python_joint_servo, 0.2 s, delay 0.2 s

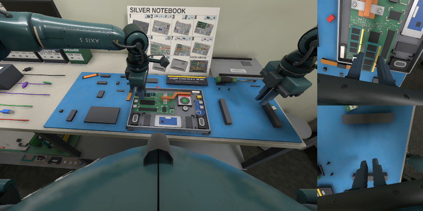R joints 88 76 -85 112 -89 92 119, 401 -363 101, 1 0 -100, -99 -13 -1, 12. L joints 101 23 -107 95 -80 77 -25, 458 63 73, -1 0 -100, -100 8 1, 29. Torso joints 370. Base. Head 0 52. Camera 105 0 441, 62 0 -78, 0 -100 0
right.servo_j([1.541, 1.322, -1.488, 1.955, -1.560, 1.613, 2.073])
right.gripper.move(0.012)
left.servo_j([1.764, 0.396, -1.861, 1.655, -1.402, 1.349, -0.438])
left.gripper.move(0.029)
torso.move(0.370)
base.move(0.000, 0.000, 0.000)
head.move(-0.002, 0.899)

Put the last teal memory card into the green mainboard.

left.servo_j([1.743, 0.349, -1.859, 1.636, -1.412, 1.333, -0.393])
left.gripper.move(0.017)
base.move(0.000, 0.000, 0.001)
